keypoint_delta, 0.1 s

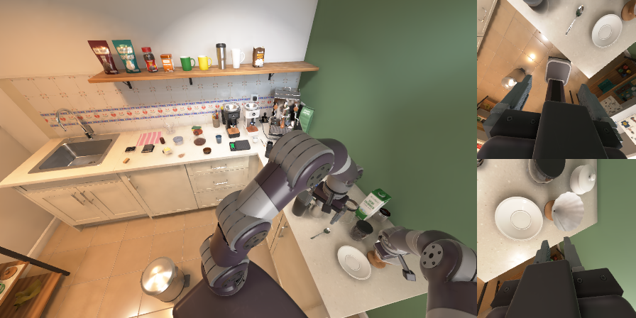R 620 740 224, 45 89 5, 89 -45 9, 30. L 317 564 325, 0 100 0, 67 0 -74, 94. Base. Head 48 42. Camera 944, 0 67 74, 100 0 0

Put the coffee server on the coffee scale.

R511520511508498504505495510 L500500500
